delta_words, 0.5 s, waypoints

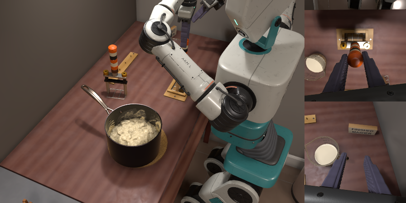R 216 729 1331, -41 83 38, 67 0 74, 40. L 134 692 1066, 0 100 0, -27 0 -96, 33. Base. Camera 941, 0 69 72, 100 0 0

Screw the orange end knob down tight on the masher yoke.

R right 0 L down 1 away 1 cw 62 close 33 B500500500
